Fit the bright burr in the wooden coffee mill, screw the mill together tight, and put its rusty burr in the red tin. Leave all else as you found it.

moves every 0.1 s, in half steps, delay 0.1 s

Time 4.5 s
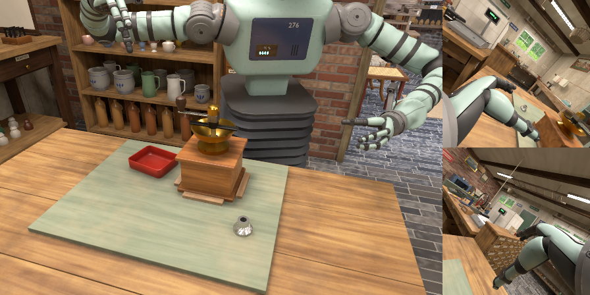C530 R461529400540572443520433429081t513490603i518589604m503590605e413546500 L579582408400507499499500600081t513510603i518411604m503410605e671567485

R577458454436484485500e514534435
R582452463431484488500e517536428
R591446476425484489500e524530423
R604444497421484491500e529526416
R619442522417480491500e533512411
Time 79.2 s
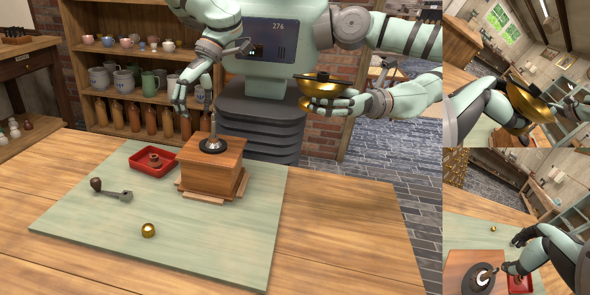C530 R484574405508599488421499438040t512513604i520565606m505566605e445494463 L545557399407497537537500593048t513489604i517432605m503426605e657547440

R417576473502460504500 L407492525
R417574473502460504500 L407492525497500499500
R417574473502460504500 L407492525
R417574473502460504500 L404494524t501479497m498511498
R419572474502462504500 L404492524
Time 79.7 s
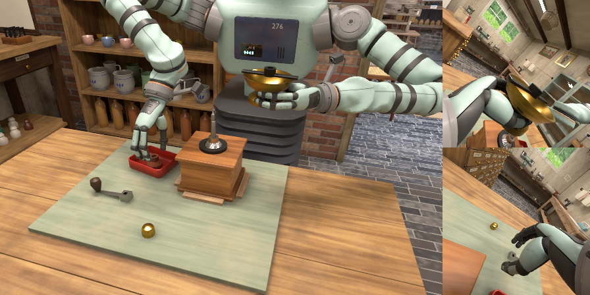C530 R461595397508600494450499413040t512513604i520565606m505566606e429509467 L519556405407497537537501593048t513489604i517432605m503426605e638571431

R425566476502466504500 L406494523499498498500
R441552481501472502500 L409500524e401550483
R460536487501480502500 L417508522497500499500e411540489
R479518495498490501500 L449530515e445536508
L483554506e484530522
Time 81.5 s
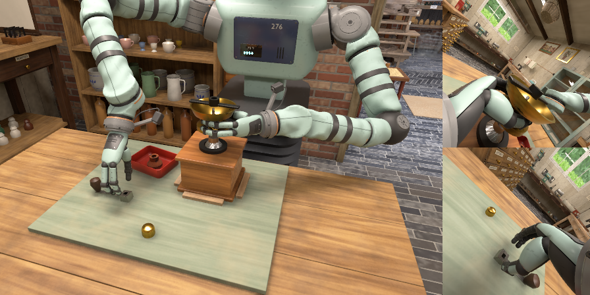C530 R447608392507600497471499404040t512513604i520565606m505566606e425518469 L497575410407499537537502593048t512490604i517432605m503427605e616592434

hold
hold
L500498500501500502500
L500502500
L501506502
L501508502
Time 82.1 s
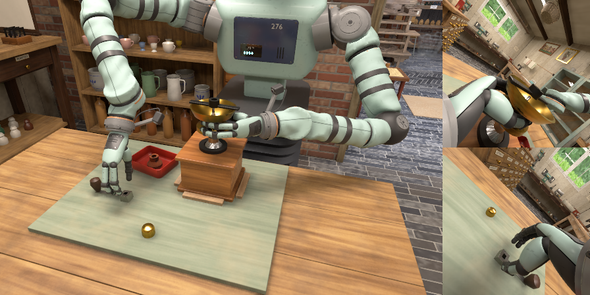C530 R447608392507600497471499404040t512513604i520565606m505566606e425519469 L497577409407498537537501593048t512490604i517432605m503427605e615592435

L501510502
L501512502
L499512503
L499508503
L503504501
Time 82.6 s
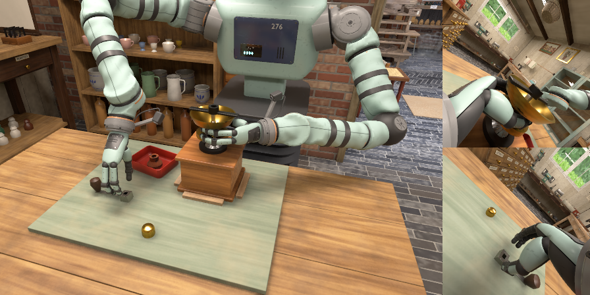C530 R447608392507600497471499404040t512513604i520565606m505566606e425519469 L496581410407498537537501593048t512490604i517432605m503427605e615593436

L504504500
L504504503
L501506506
L499510507500500496500
L497514508497500490500t503478496
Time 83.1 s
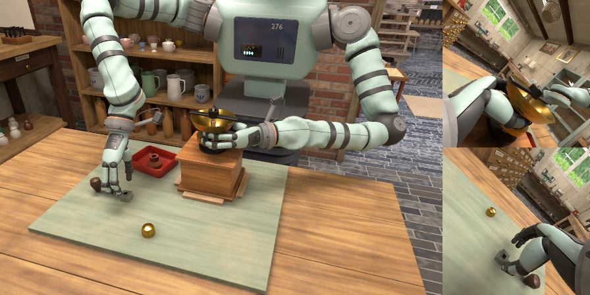C530 R447608392507600497471499404040t512513604i520565606m505566606e425519469 L497583410407499537537501593048t512490604i517432605m503427605e615594437

L496512506496500493500
L499508503497500495500
L500504500
L502502499
L504498503
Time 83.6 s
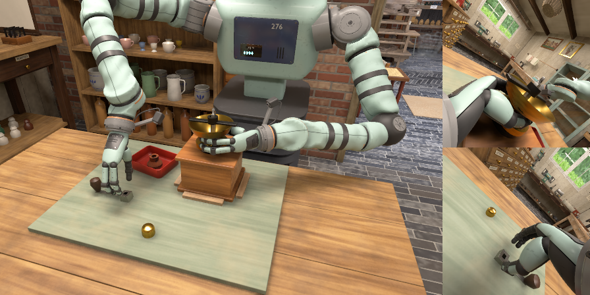C530 R447608392507600497471499404040t512513604i520565606m505566606e425519469 L496587410407504537537501593048t513489604i517432605m503427605e615593436

L505498506
L505498502501500502500
L504496498
L504498500501500502500
hold
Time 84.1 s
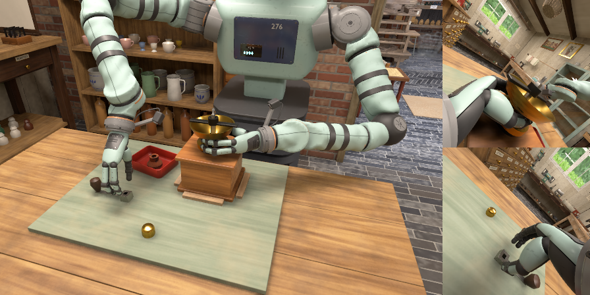C530 R447608392507600497471499404040t512513604i520565606m505566606e425518469 L497587410407503537537501593048t513489604i517432605m503427605e616594437

L504500503502500504500t501479496
L501500502
L501498502499500503500
hold
L501496502
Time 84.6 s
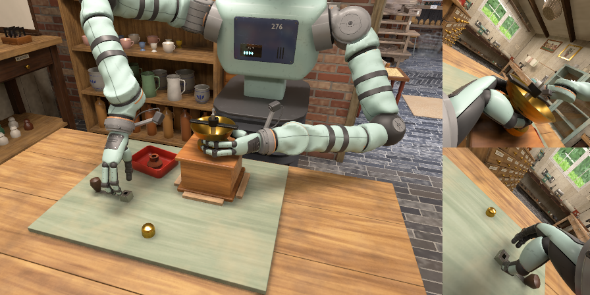C530 R447608392507600497471499404040t512513604i520565606m505566606e425519469 L497588410407500537537501593048t513489604i517432605m503427605e616595438

hold
Lt501481497i503510499m498508499
L501498502501500502500t500485498i502507499m498507499
L502500504502500504500t500488499i502505499m498506499
L502502504500500500500t500490500i502504500
L501500502498500496500t501491499i502504500m499505499
L501498502498500496500t501491499i502503500
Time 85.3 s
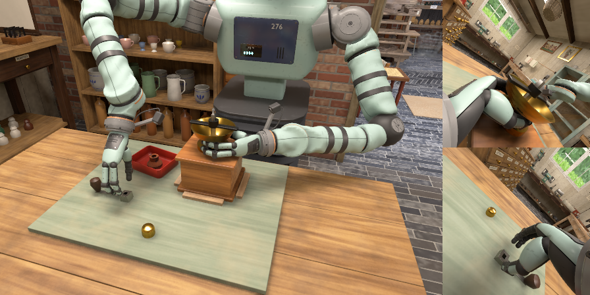C530 R447608392507600497471499404040t512513604i520565606m505566606e425518469 L497589410407500537537501593049t512490605i517431605m503426605e615595438

Lt500492500m499505500
Lt500493500i502502500
Lm499505500
R502500504i500499500m500499500
R504514503503502501500t501505500i500497500m500497499 Lt500493499
R504528503503506501500t501502501i500499500m500499500
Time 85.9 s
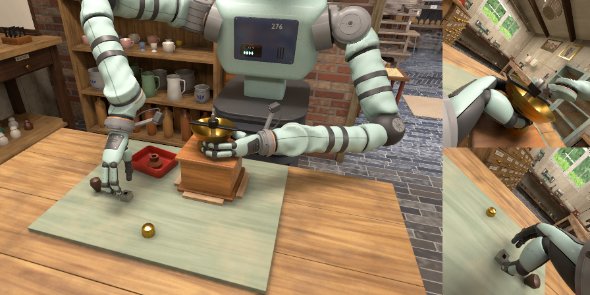C530 R447609392507600497470500404039t512513604i520565606m505565606e425519468 L497589410407501537537501593049t513490605i517431605m504426605e616595438

R502534504500506500500t500501500
R502530504498506501500t500499500 Lt500494500
R502516504 Li502502500
R501502502500500500500
hold
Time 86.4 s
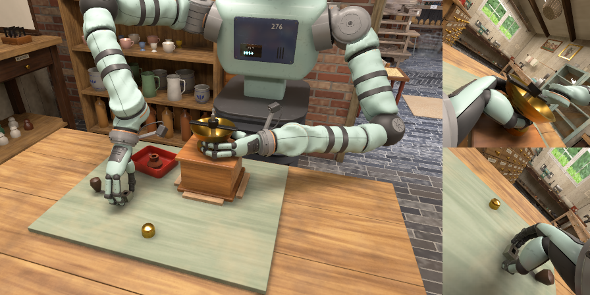C530 R447616392506600498466500406037t513515604i520564606m505564606e426525466 L497589410407501537537501593050t513490605i517431605m504426605e616595438

hold
Rt500503500i500497500m500497500
Rt500505500i500494500m500494500
Rt500505500
Rt500504500i500494500m500494500
Rt500504500i500494500m500494500
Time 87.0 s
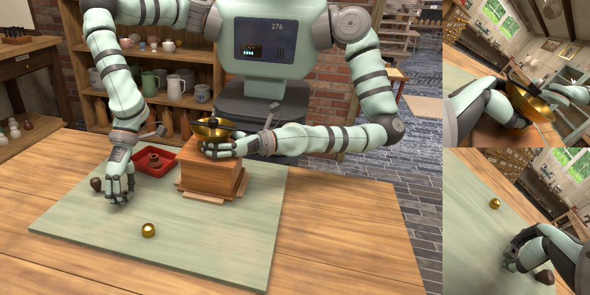C530 R447616392507600498467500406027t513519605i520559606m505559606e426524466 L497589410407501537537501593050t513490605i517431605m504426605e616595438

Rt500504500i500494500m500494500
Rt500504500i500494500m500494500
Rt500499500m500499500
Rt500508498i499496498m500497498
Rt501516495i499494497m499494496
